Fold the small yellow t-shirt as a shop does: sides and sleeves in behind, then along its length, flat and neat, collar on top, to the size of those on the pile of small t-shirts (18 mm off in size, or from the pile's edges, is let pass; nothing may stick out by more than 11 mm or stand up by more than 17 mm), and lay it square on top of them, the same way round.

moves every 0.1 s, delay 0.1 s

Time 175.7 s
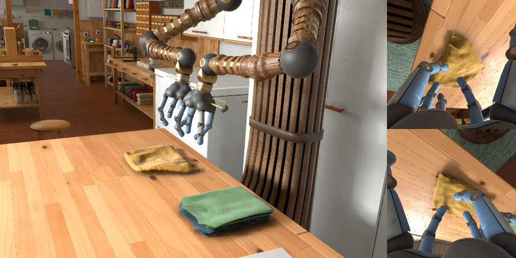C516 R486609658482597482521486403182t500358658i522500679m500560679r466500679e452531762 L504609622474597497517502401191t500651652i522500679m500440679r466500679e580525539

R512512508497500507500 L512512507497500507500
R511512508497500507500 L512512508496500507500
R511512507497500506500 L511511507496500507500
R510510506497500506500 L509510506497500505500
R508507505498500505500 L508508505498500504500
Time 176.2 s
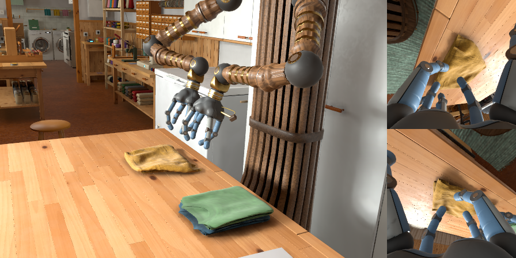C516 R491615661470592476523483404182t500358658i522500679m500560679r466500679e455536763 L509615625462592491517497401191t500651652i522500679m500440679r466500679e584532542

R505505504499500503500 L506505504499500503500
R503503502 L504502502499500502500
L502501501
hold
R501500501499500500500
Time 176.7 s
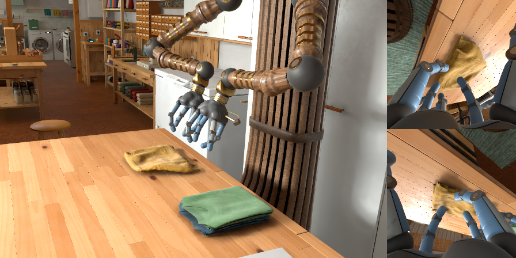C516 R493617662466591475524482405182t500358658i522500679m500560679r466500679e456538763 L511617626458590489517496402191t500651652i522500679m500440679r466500679e585534542

hold
hold
Li505500500r507500500
L501500501
hold
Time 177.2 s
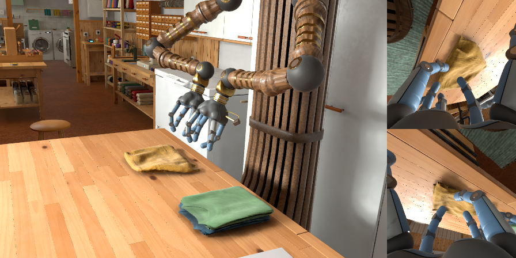C516 R493617662467590474524481405182t500358658i522500679m500560679r466500679e456538764 L511617626458590489517496402191t500651652i525500679m500440679r470500679e585534542

hold
hold
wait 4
Ri506500500r507500500
hold
hold
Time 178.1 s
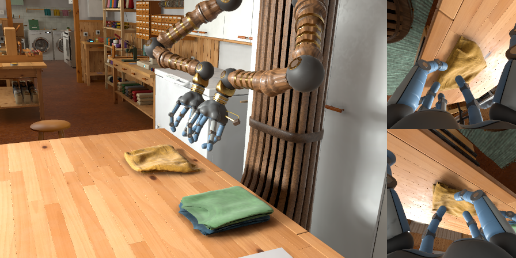C516 R493617662467591474524481405182t500358658i525500678m500560679r470500679e456538764 L511617626459590489517496402191t500651652i527500679m500440679r472500679e585534542

hold
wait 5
R500500500 L500500500
R499501499501500499500 L499501499501500499500
R496502497502500498500 L497503497502500497500
R494504496502500497500 L495504495502499496500
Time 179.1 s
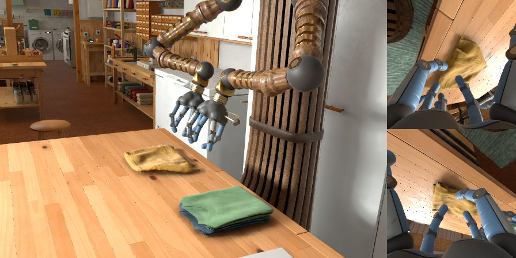C516 R492617662467591475524482405182t500358658i528500679m500560679r472500679e456537763 L510617626460591490517497402191t500651652i527500679m500440679r472500679e585533542

R492506495502500495500 L493506493502500495500
R491507494503500494500 L492507493503500494500
R491508494503500494500 L492508493503500494500
R492509495503500494500 L493508494503500494500
R492509495503500494500 L494509494503500494500
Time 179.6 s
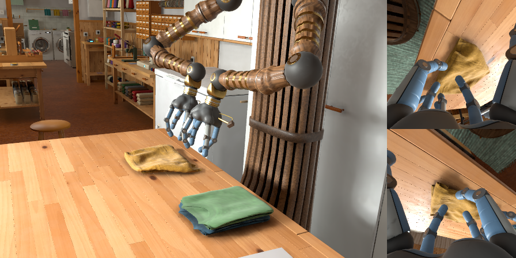C516 R488622659476595480522485404182t500358658i528500679m500560679r472500679e454536762 L506622622469595495517500402191t500651652i527500679m500440679r472500679e582530541

R493509496503500494500 L494509495503500494500
R495509497503500493500 L495509497503500493500
R496510497502500494500 L496509498503500494500
R496510498501500496500 L497510498503500496500
R498510498501500497500 L498511498502500498500
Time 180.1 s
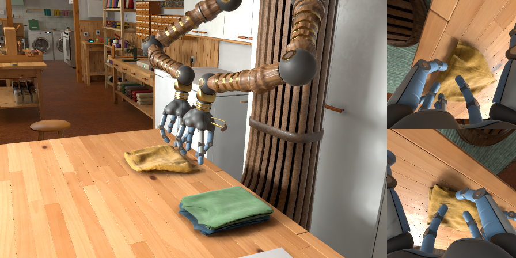C516 R485627657487598485520488403182t500358658i528500679m500560679r472500679e454535760 L503627620481598500518504402191t500651652i527500679m500440679r472500679e578529541

R499511499e499500495 L499511499
R500512499 L500511499
R499511500 L500510500500500500500
R500508501 L500509500
R500506501 L501506500
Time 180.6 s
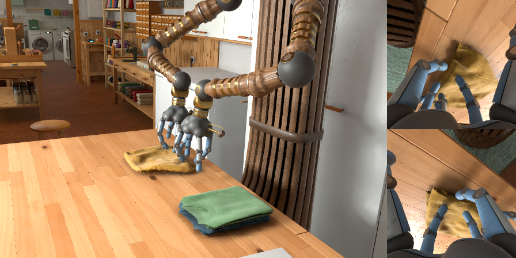C516 R484633656489598486520488403182t500358658i528500679m500560679r472500679e454536759 L502633620482598502518505402191t500651652i527500679m500440679r472500679e578531543

L501503500
R501501500
L501500501
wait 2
Li494500500r506500500
hold
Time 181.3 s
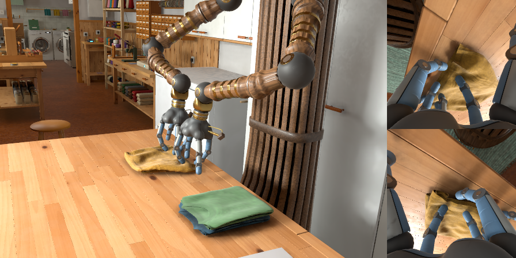C516 R484635656489598486520488403182t500358658i528500679m500560679r473500679e454537759 L502634620482598501518505402191t500651652i527500679m500440679r473500679e578532543

Li494500500r506500500
Li494500500r506500500
Lr505500500
hold
hold
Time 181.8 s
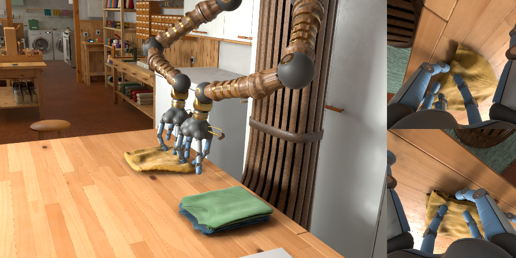C516 R484635656489598486520488403182t500358658i528500679m500560679r473500679e454537759 L502634620482598501518505402191t500651652i519500679m500440679r481500680e578532543

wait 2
Ri494500500r506500500
hold
Ri494500500r506500500
Ri494500500r506500500
Ri495500500r505500500
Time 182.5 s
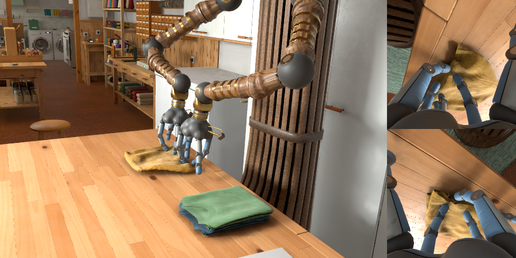C516 R483635656489598486520488403182t500358658i521500679m500560679r479500679e454537759 L502634620482598501518505402191t500651652i518500679m500440679r482500679e578532543

hold
hold
hold
hold
Li487500493r513500493
hold
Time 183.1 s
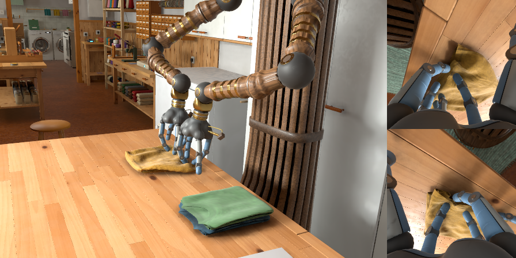C516 R484635656489598486520488403182t500358658i518500679m500560679r481500679e454537759 L502634620482598501518505402191t500651652i516500678m500440679r484500678e578532543

Li487500493r513500493
Li488500492r512500492
Li488500492r512500492
Li488500492r512500492
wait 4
Ri494500499r506500499
Ri487500493r513500493
Ri487500493r513500493
Ri487500492r513500492
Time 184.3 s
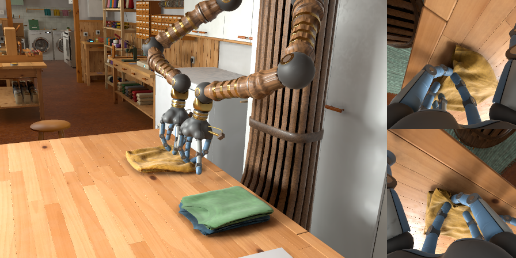C516 R484635656489598486520488403182t500358658i509500675m500560679r489500676e454537759 L502634620482598501518505402191t500651652i509500675m500440679r491500675e578532543

Ri488500492r512500492
hold
Ri488500492r512500492
hold
Ri488500492
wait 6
R501498501 L501498500
R501496500 L500496500
R500492500 L499492500
R499489500 L499489500
R498488500 L500487500
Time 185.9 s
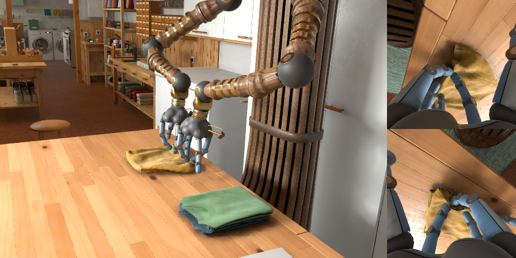C516 R483632656489598486520488403182t500358658i509500675m500560679r490500675e454535759 L502632619482598501518505402191t500651652i509500675m500440679r491500675e578530542

R499488500 L499487500
R499487500 L499488500
R499487499 L499488500
R499488499 L499487499
R500489500 L499488499
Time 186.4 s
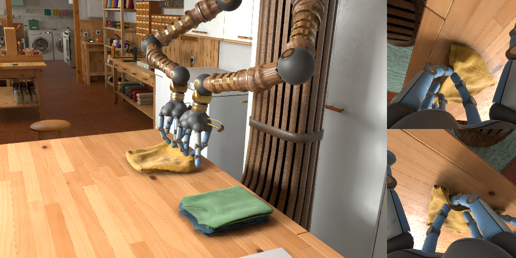C516 R482625655489598486520488403182t500358658i509500675m500560679r490500675e452533760 L501625619482598501518505402191t500651652i509500675m500440679r491500675e577527541

R500491500 L500491500
R500494500 L500495501
R500497500
hold
L501499500
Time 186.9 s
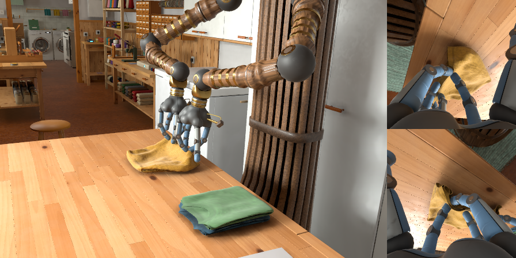C516 R482622655489598486520488403182t500358658i509500675m500560679r490500675e451532760 L500622619482598501518505402191t500651652i509500675m500440679r491500675e577526540

hold
hold
L501500501
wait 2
R500498501500499499500 L500498500499499500500
R500495500500498499500 L499496500499498499500
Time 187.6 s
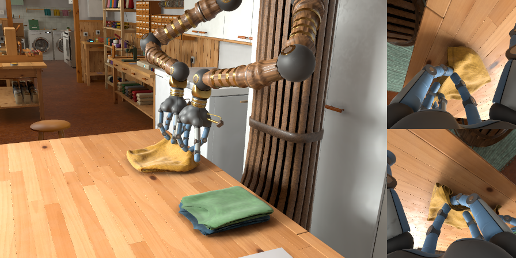C516 R482622655490598486521488403182t500358658i509500675m500560679r490500675e451531760 L500622619482598501518504402191t500651652i509500675m500440679r491500675e577526540

R498492499 L498493499
R497489499 L497489498
R496485498500500499500 L495485498
R494482497500501498500 L493483497501500499500
R491480496501501498500 L490480495501501498500
